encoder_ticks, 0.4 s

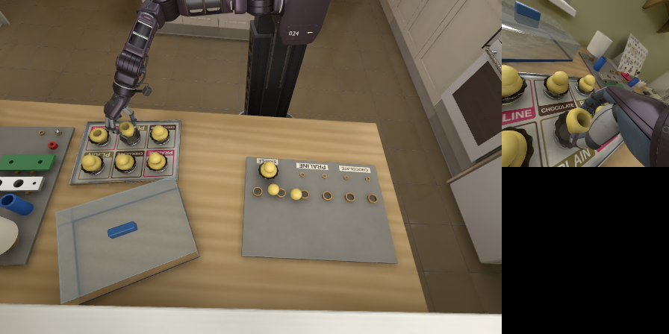R joints 108 100 -117 79 -115 44 -130, 371 -654 73, 15 4 -99, 56 -82 5, 42, tips 12 11 104, 20 65 105, 5 66 105, -9 35 49, -18 35 44. Torso joints 641. Base. Camera 946 -392 770, -46 15 -87, 19 98 7
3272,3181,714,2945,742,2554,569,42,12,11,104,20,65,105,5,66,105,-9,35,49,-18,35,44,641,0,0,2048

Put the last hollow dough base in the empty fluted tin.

3270,3179,712,2945,741,2552,574,27,12,19,103,20,61,104,5,61,104,-9,35,48,-18,34,44,641,0,0,2048
